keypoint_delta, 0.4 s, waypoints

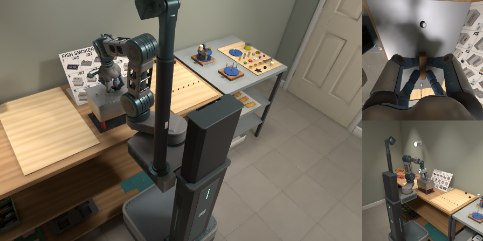R -275 855 1137, 6 98 20, 13 -20 97, 27, tips 0 -22 157, 24 0 157, 0 24 158, -22 0 157. Base. Camera 1063, 6 68 73, 100 -9 0

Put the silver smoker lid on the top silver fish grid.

R501485500496506475503494528t500484500i515500500m500513499r484500500 B500500500
